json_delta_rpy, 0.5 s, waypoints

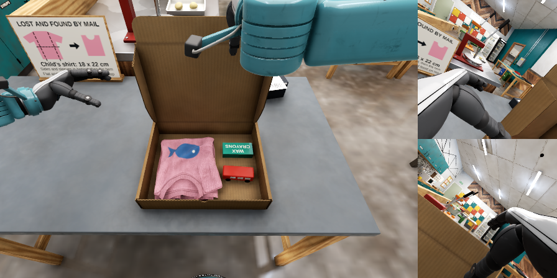R 567 -48 393, 69 3 -72, 72 -4 69, 96, tips 15 -12 123, 21 106 124, 4 106 125. L 574 281 221, 11 -96 -26, -99 -12 0, 96, tips 15 12 123, 21 -106 124, 4 -106 125. Base. Head 0 52. Camera 142 0 559, 62 0 -79, 0 -100 0

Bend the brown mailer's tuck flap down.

{"right": {"position": {"x": 0.2, "y": 17.8, "z": 0.9}, "rotation": {"roll": -2.7, "pitch": -1.5, "yaw": -1.1}, "thumb": {"thumb_x": 0.1, "thumb_y": 0.1, "thumb_z": 0.0}, "index": {"index_x": -0.1, "index_y": -1.0, "index_z": 0.3}, "middle": {"middle_x": 0.1, "middle_y": 0.2, "middle_z": 0.0}}, "left": {"position": {"x": -0.3, "y": -0.1, "z": -0.1}, "thumb": {"thumb_x": -0.5, "thumb_y": -0.7, "thumb_z": 0.8}, "index": {"index_x": 0.0, "index_y": -0.6, "index_z": 0.4}, "middle": {"middle_x": 0.1, "middle_y": 0.2, "middle_z": -0.1}}, "base": {"forward": -0.1, "left": 0.0, "turn_left": 0.0}, "head": {"pan": 0.2, "tilt": 0.0}}
